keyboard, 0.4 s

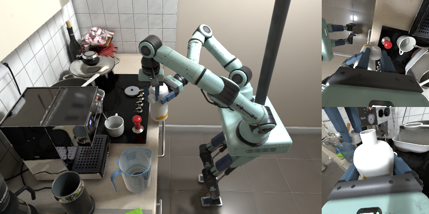R -17 622 775, -77 18 -61, -62 0 78, 86. L -37 560 691, -1 100 0, -100 -1 1, 33. Camera 788, 0 67 75, 100 0 0

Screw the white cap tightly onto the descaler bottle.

R> d2 f3 s2 q1 x7 L> d10 r29 w25 q14 x8
